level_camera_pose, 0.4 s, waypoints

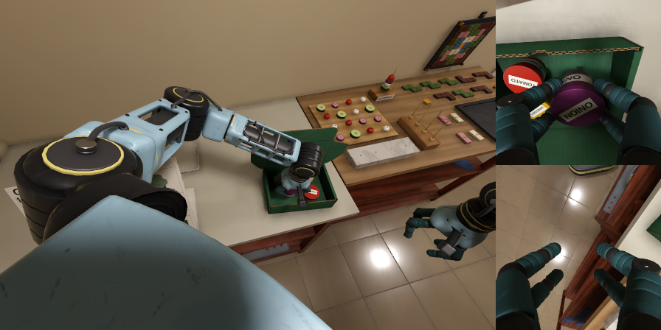R 428 532 141, -1 100 -1, -65 0 76, 39, tips 18 -27 131, 19 28 132, -19 28 131, -19 -27 131. L 140 644 337, -2 99 17, -100 -1 -5, 32, tips 19 23 130, 19 -25 131, -19 -28 131, -19 26 131. Base. Head 41 56. Camera 739, 0 83 56, 100 0 0
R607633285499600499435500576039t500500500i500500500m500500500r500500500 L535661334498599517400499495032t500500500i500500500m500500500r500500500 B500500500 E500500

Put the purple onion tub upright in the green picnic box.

Rr500499500 L536675334499598517400500496017t499486496i501524492m501525492r501475491
